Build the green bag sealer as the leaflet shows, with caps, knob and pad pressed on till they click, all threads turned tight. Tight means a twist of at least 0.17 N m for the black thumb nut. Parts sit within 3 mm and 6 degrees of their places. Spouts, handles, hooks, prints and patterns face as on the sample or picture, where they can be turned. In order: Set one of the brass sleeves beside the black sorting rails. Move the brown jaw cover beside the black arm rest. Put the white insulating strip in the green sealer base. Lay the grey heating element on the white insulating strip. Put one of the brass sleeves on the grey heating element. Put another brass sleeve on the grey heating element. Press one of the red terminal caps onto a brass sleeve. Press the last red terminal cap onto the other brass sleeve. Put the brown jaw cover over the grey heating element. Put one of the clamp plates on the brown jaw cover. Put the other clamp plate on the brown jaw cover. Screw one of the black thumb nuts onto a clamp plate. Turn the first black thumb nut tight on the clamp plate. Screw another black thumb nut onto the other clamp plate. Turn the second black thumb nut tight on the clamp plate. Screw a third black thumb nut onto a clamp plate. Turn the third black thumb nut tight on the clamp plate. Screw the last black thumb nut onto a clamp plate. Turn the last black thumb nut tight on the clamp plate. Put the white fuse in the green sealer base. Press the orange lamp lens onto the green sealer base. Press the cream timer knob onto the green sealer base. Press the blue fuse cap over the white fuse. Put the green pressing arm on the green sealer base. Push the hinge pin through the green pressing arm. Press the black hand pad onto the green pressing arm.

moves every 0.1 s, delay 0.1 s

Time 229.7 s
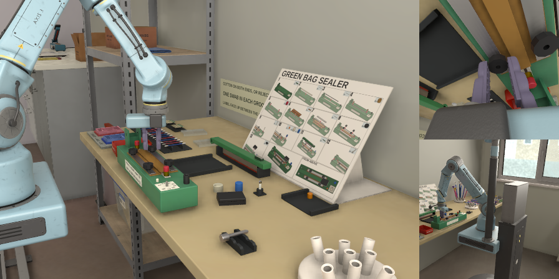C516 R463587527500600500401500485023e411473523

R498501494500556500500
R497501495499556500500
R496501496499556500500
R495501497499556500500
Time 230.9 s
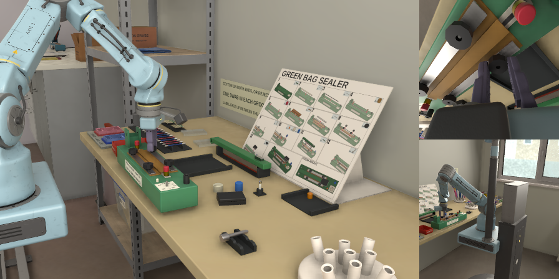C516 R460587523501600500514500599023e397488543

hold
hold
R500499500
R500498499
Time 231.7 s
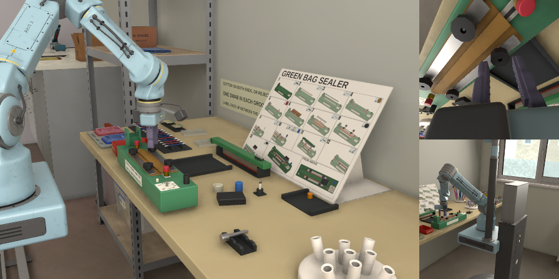C516 R461583522501600500513500599029e396486542

R543491481500464500500
R548494478500458500500
R548498477500456500500
R549500477500454500500
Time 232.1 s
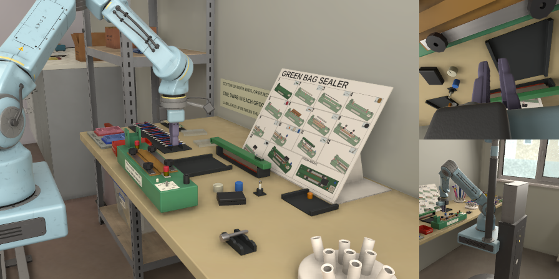C516 R480580513501600500459500591012e413481532

R549502477500454500500
R549503477500455500500
R549505477500454500500
R548507478500455500500
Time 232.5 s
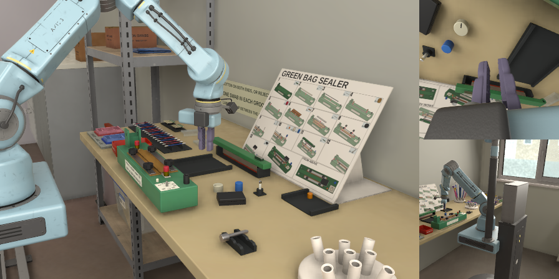C516 R502581503500600499410500543012e434482518

R548508478500455500500
R547511477500455500500
R543513479501456499500
R536516483501457499500
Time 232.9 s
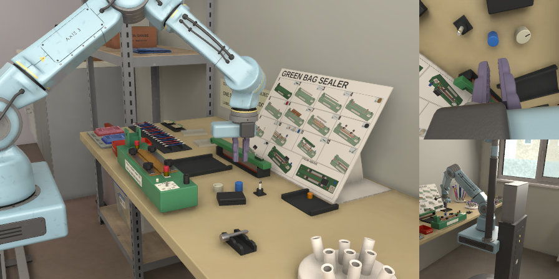C516 R522585493500600499403500475012e452489504

R525516489500466500500
R513515495500480500500
R504510499500491499500
hold
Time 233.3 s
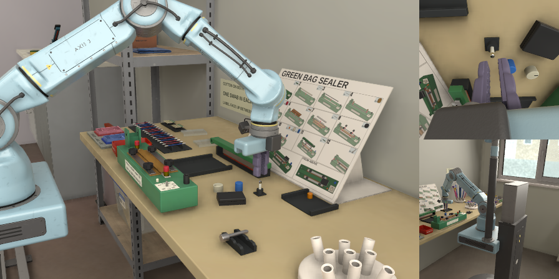C516 R532592488500600500422500437012e463497495

hold
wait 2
R500504500
R499508500
R499510500
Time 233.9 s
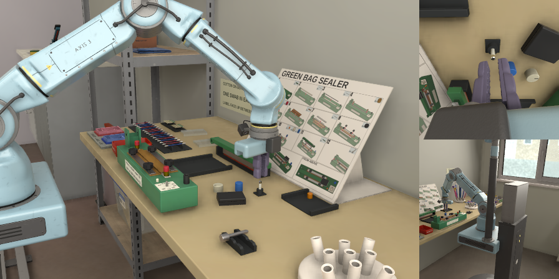C516 R532592488501600499423500436012e463497495

R500510500
R500508500
R500504500500500500488
R499501499
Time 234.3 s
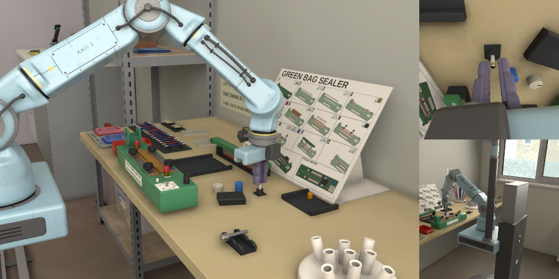C516 R532597488501600499423500437012e465499495

hold
R499500499
hold
hold
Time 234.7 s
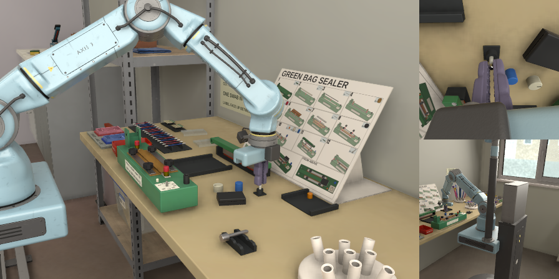C516 R531597488501600499423500436006e465499495

hold
hold
hold
R500492500
R499482499
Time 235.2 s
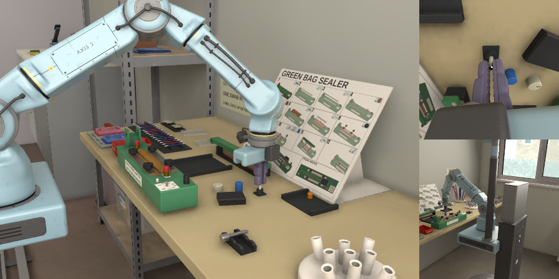C516 R531597488501600499423500437005e465499495

R491471497
R481464493
R469464488
R461471485
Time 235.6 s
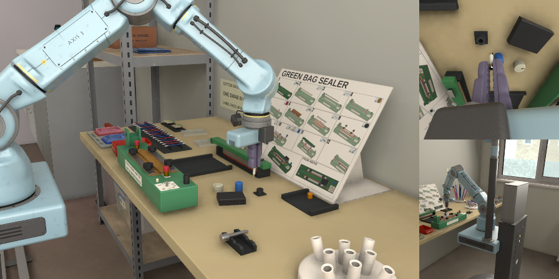C516 R527585486501600499423500437005e458490494

R455478484
R452483482
R451489481
R452494482
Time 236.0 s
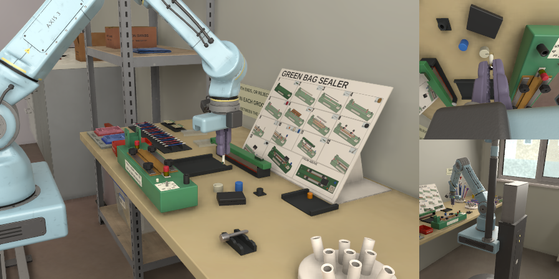C516 R505574478501600500423501437005e444474489

R458500484
R466506487
R479510492
R491511497
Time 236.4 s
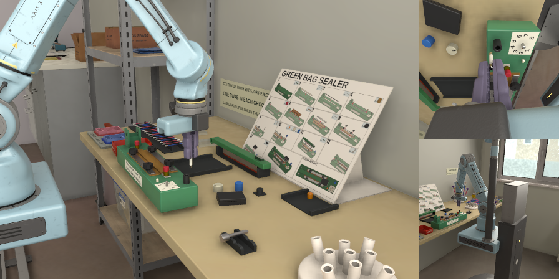C516 R490575472501600500423501437005e433466484

R497507499
hold
R500500500500501500500
hold
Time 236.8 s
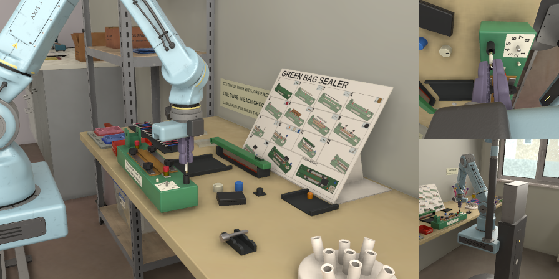C516 R487578471501600500422500437005e434466484

hold
R500501500
R500502500
R500504500
R500506500
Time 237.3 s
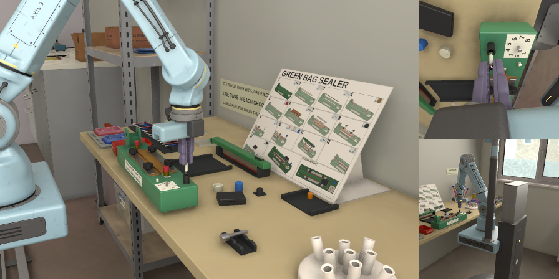C516 R487578471501600500422500437005e434466484

R500507500
R500508500
R500508500
R500507500
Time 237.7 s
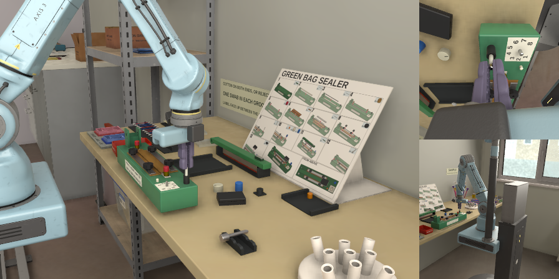C516 R487581471501600500422500437005e436468484

R500506500
R500504500
R500502500
hold
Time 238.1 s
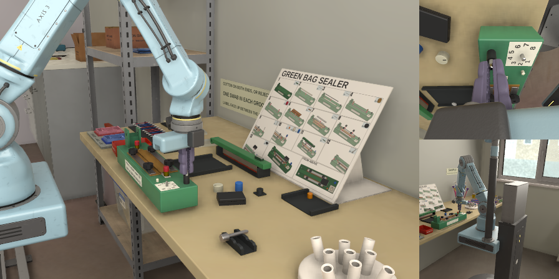C516 R487584471500600500422500437005e438469485

hold
R500500500500500500510
R500500500500500500507
hold
hold
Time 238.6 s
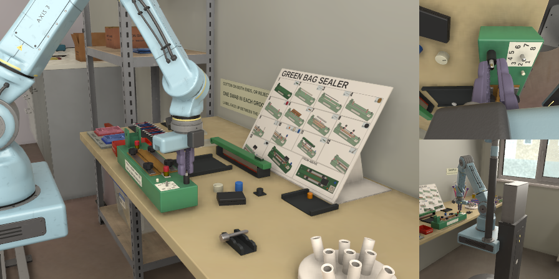C516 R487584471501600500422500437016e438469485

hold
R501499501
R502497502
R503491502
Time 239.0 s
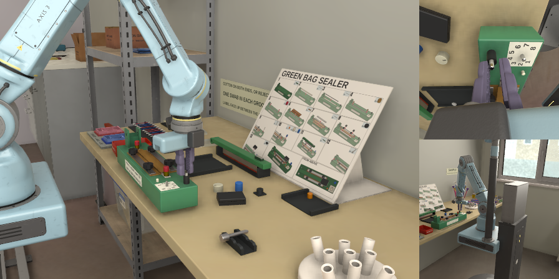C516 R487584472500600500422500437013e438469485

R507486501500499500506
R522487503500495500500
R539491506500491500500
R548497508500489500500
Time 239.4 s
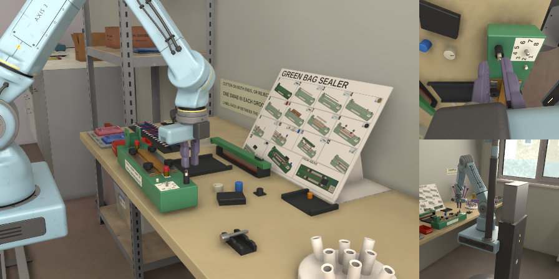C516 R492579473501600500424500435019e437468485

R550501508500489500500
R552504508500488500500
R552506508500488500500
R551508508500488500500
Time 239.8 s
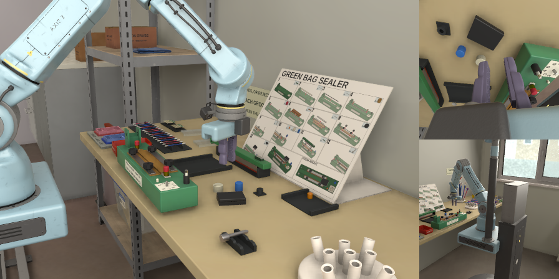C516 R514579476500600499437499423019e450478486

R551510508500487499500
R551512508500487499500
R550513507501488499500
R545515507501489500500
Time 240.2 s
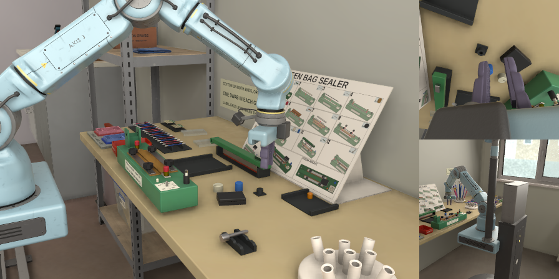C516 R537582480500600499453499412019e464494485

R540517506500490500500
R535519505500490499500
R530523504500489499500
R521522503500491499500
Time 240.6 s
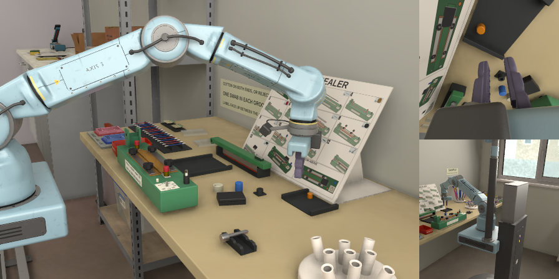C516 R553589482500600499466499406019e476515482

R510518501500495500500
R503510500
hold
hold
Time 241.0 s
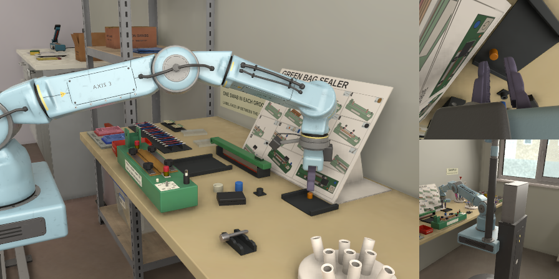C516 R560597483500600498477498403019e481528481

hold
hold
R500504500500499499500
R500508500
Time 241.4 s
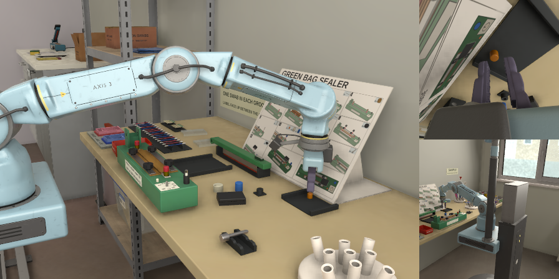C516 R560597483500600499477499403019e481528481

R500511500
R500511500501500500481
R500507499
R500501498
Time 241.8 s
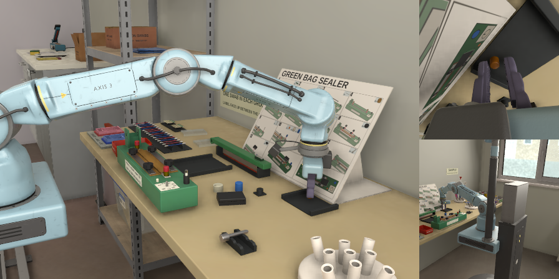C516 R560602483501600499478499403019e481530481

R500500498
hold
hold
hold
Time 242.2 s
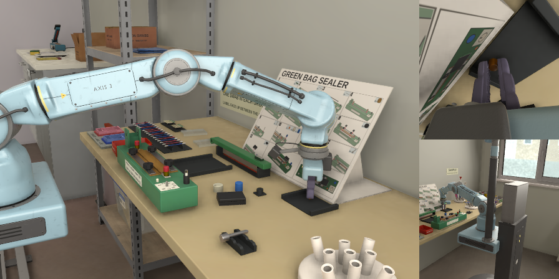C516 R560602482501600500478500403011e481530480

hold
R499492500
R496484500
R485477499
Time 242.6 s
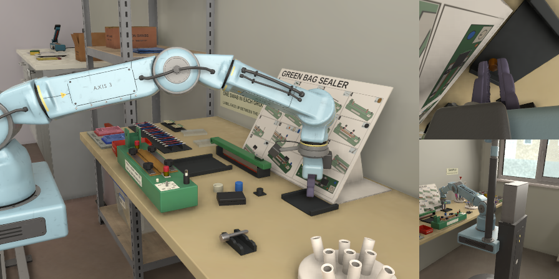C516 R560601482501600500478500403011e481529480

R475475498499501500500
R466474498
R460477498500501501500
R456480496
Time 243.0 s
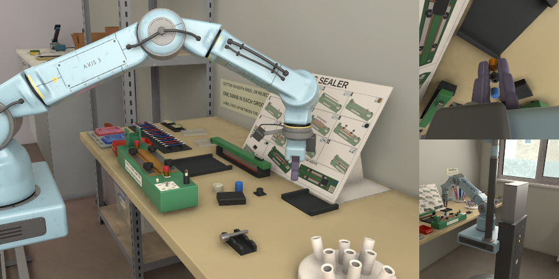C516 R548589482501600499476499403011e474509482

R453482496500501500500
R452484496500502500500
R451485496
R450487496500501501500
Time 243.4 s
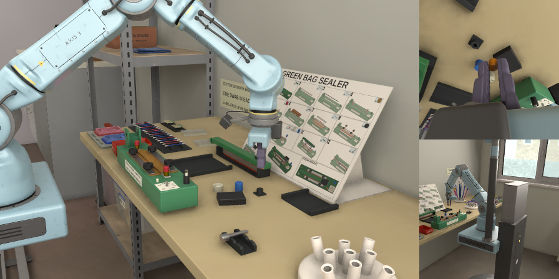C516 R530582480502600500474500403011e460488483

R450490496500501501500
R449491495500501501500
R449493495500501501500
R450495495500502501500
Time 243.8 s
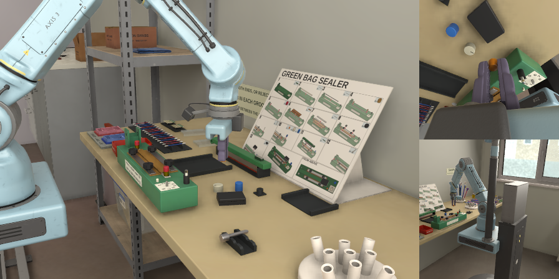C516 R505577478501600500472500404011e445473481

R450498495
R449502495500501500500
R450506496500501500500
R458512496
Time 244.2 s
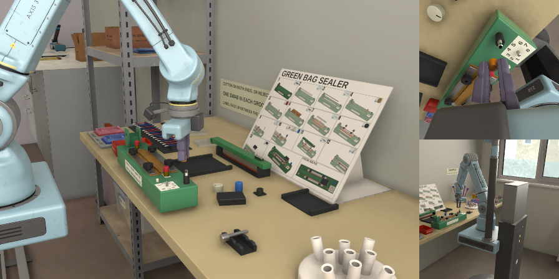C516 R485577476501600500470501404011e432464479

R469518497500501501500
R481519498
R491516499499501500500
R498510500
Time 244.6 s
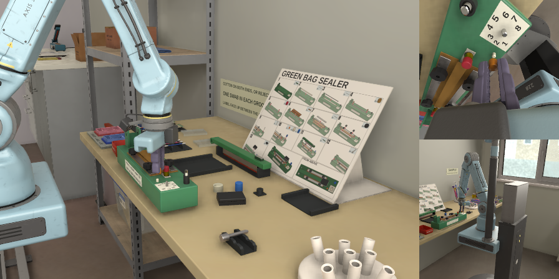C516 R471584475501600501469501405011e429462478

hold
hold
hold
R500501500501500500500
R500502500
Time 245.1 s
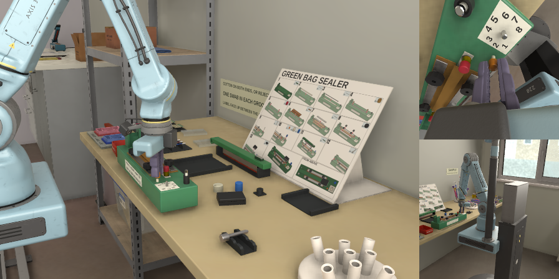C516 R470586475501600500468500405011e431463479

R500504499
R500505500
R500505500
R500505500
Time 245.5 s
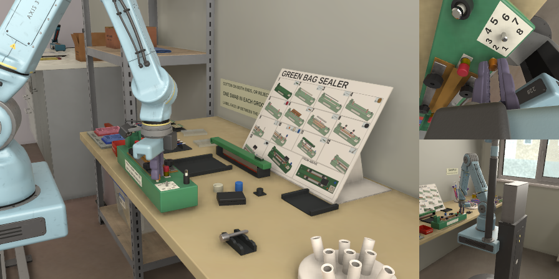C516 R470588475501600501468501405011e433464478

hold
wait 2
R500503500
R500505500
R500506500
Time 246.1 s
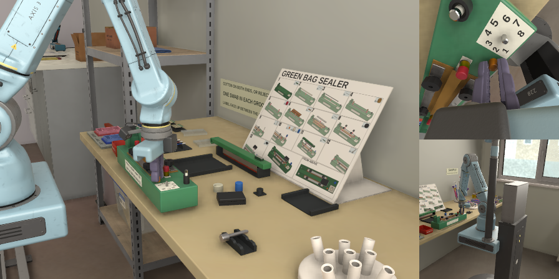C516 R470589475501600500468501405011e434465478

R500508500
R500509500
R500510500
R500511500
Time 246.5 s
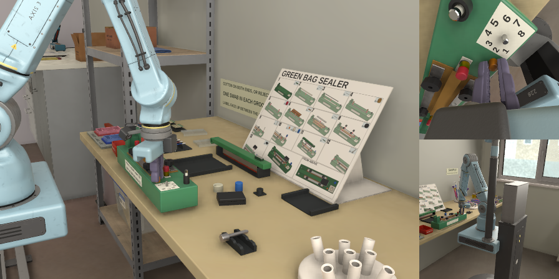C516 R470589475501600500468501405011e434465478

hold
R500508500
R500505500
R500501500
R500498500
hold
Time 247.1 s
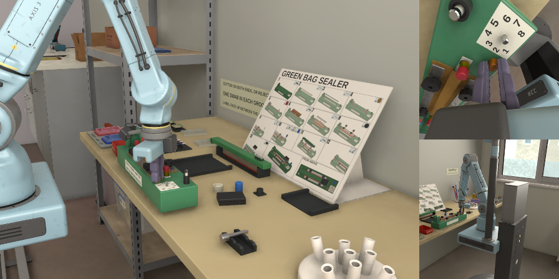C516 R470589475501600500468501405011e434465478

hold
R500498500500500500510
R500498500500500500505
hold
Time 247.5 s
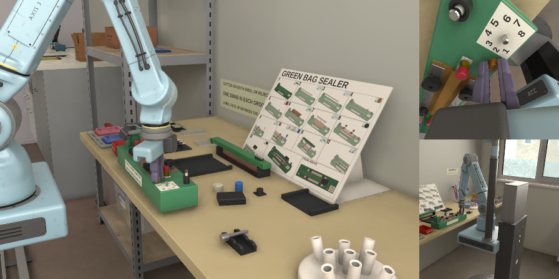C516 R470589475501600501468501405014e434465478

R500499499
hold
R501498500
R501496501
R500491502
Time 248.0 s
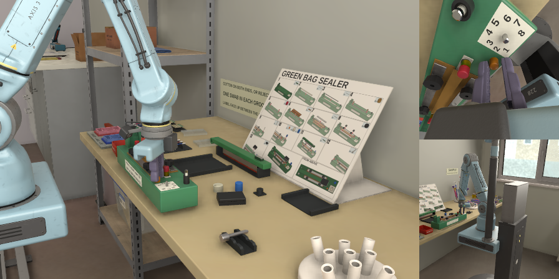C516 R471588475501600501468501405016e433464478

R502486502500501501516
R513482507500506501500
R526481514500510500500
R535489519499512500500
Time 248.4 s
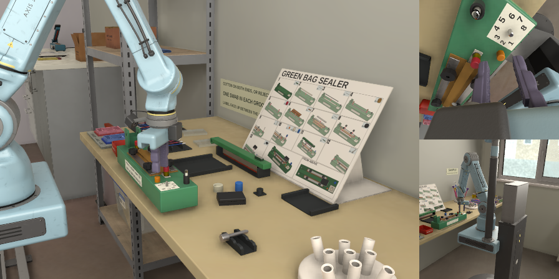C516 R475581477500600501463501407032e429463479

R541499521499513500500e520516524
R543509523500513500500e527522525
R541515523500513500500
R539520521500513500500
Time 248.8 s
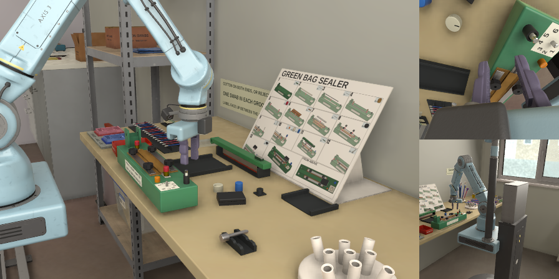C516 R492582487500600500445500416032e436468489

R536524519500513500500
R527525514500513500500
R519524510500512499500
R510520505500508499500
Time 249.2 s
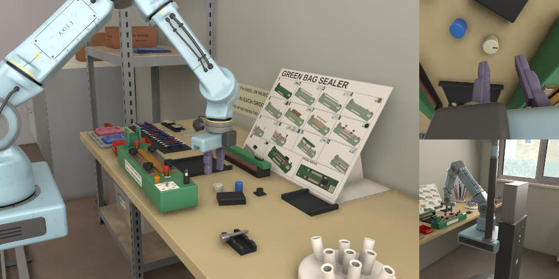C516 R506592494500600499430499429032e448481498

R503514501500504500500
R500506500500502500500
R500502500
hold
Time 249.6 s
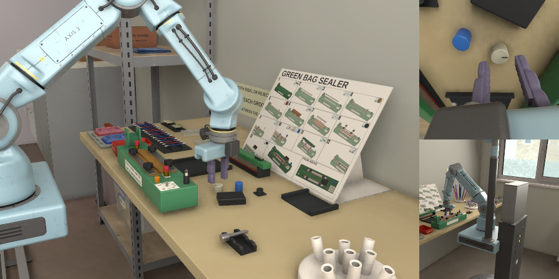C516 R508597495500600499426499433032e452486500

hold
R500504500
R500508500501500499500
R500510500
R499510500
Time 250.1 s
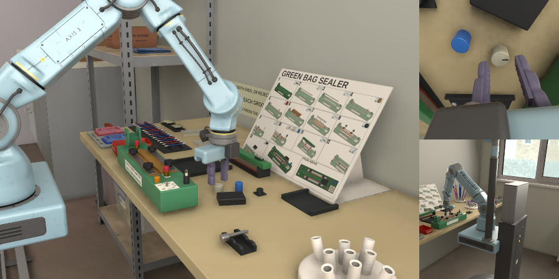C516 R508599495501600500426500433032e453487500

R499509500
R500506499500500500468
R499502499
R498500499
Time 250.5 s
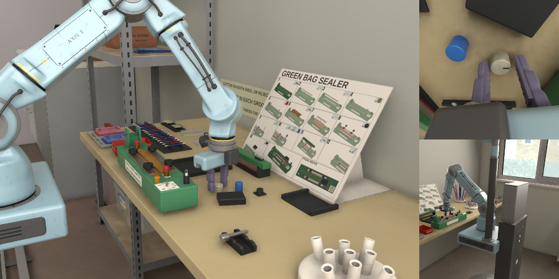C516 R508602495501600500426501433030e455489500

hold
R500500499
hold
hold
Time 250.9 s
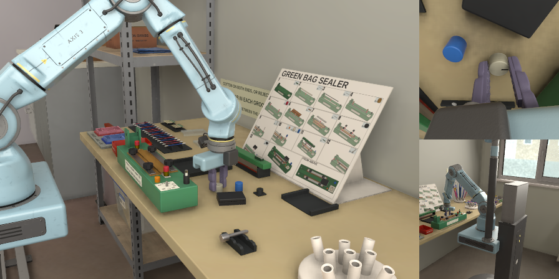C516 R507602494501600500426501433024e455489499

R500492500500498500500
R499484499500494500500
R495478496499483500500
R492476493499471500500
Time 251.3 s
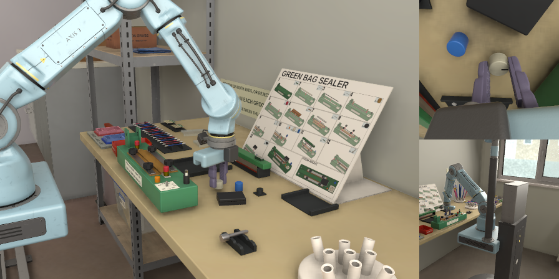C516 R507599494501600500429501430024e453486499

R489476490500462501500
R487477488500457501500
R485479487500456500500
R483481486500455500500
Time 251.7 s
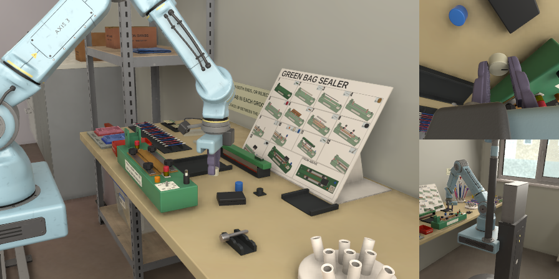C516 R503588490501600500475500403024e448477489

R483483485500455500500
R482484484500455500500
R482486484500455500500
R481488483499454501500
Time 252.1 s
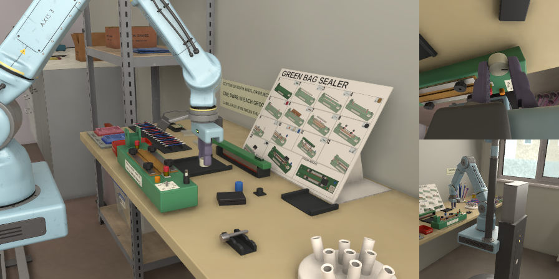C516 R496581484501600500534499406024e441469477

R480489483499455501500
R480491482500455500500
R479494481501454500500
R479496481500455501500
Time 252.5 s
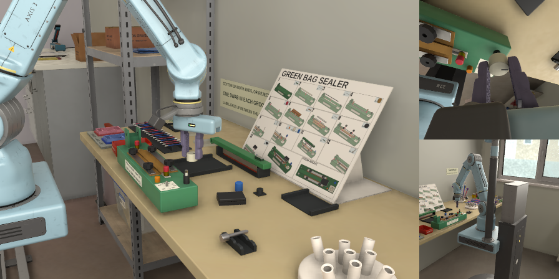C516 R486576476500600499591499458024e433464467

R479500482500455501500
R480507483500456501500
R484514485500459500500
R488519489501463500500
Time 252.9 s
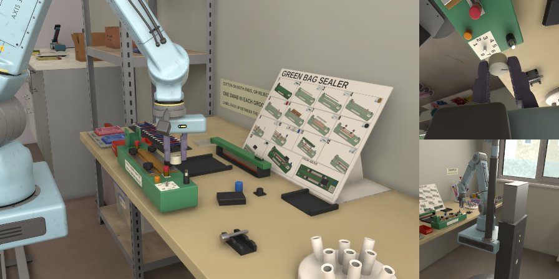C516 R477576468500600499597501525024e428461459

R493519494500475501500
R498515498500489500500
R500508501500496500500
hold
